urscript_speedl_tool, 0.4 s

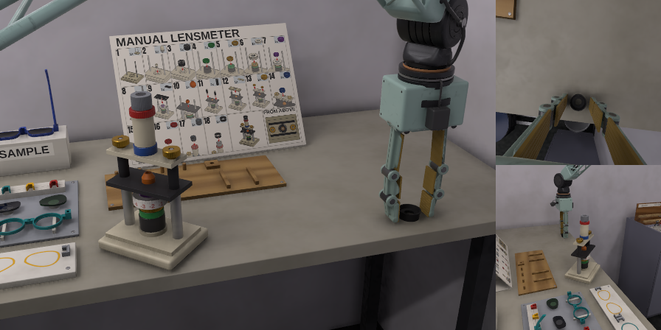R 294 520 938, 0 100 0, 97 0 25, 58. Base. Camera 547, 0 42 91, 100 1 0

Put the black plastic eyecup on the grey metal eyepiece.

speedl(in_tool([0.000, 0.000, 0.000, 0.00, 0.00, 0.00]), a=5)
rq_move(228)
set_base([0.000, 0.000, 0.000])
